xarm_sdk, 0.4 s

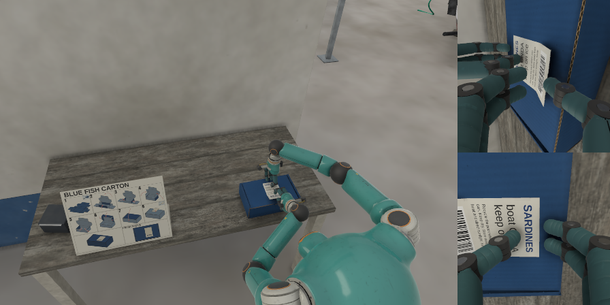R 606 -157 99, 0 0 -100, 97 -24 0, 25, tips 0 -23 146, 12 19 146, -12 19 146. L 501 -127 116, 80 -21 -56, -55 15 -83, 18, tips 0 19 145, 12 -15 147, -12 -15 146. Base. Camera -149 521 1236, 63 -36 -69, -48 -88 2
right.set_servo_cartesian([606.3, -157.0, 99.4, -179.8, 0.3, 76.3])
right.set_gripper_position(169)
right.move_thumb(0.0, -23.3, 145.6)
right.move_index(11.5, 18.9, 145.9)
right.move_middle(-11.5, 19.0, 145.9)
left.set_servo_cartesian([501.1, -126.5, 115.9, -124.4, 0.2, -104.6])
left.set_gripper_position(119)
left.move_thumb(0.0, 19.3, 145.3)
left.move_index(11.5, -15.4, 146.7)
left.move_middle(-11.5, -15.4, 146.5)
base.move(0.0, 0.0, 0.0)

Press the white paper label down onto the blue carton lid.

right.set_servo_cartesian([583.6, -152.7, 114.5, -179.9, 0.4, 76.3])
right.set_gripper_position(185)
right.move_thumb(0.0, -22.9, 145.1)
right.move_index(11.5, 22.1, 146.9)
right.move_middle(-11.5, 21.9, 146.9)
left.set_servo_cartesian([478.2, -107.9, 154.9, -128.5, 0.1, -104.2])
left.set_gripper_position(99)
left.move_thumb(0.0, 16.1, 145.0)
left.move_index(11.5, -15.6, 146.8)
left.move_middle(-11.5, -15.7, 146.6)
base.move(0.0, 0.1, 0.0)
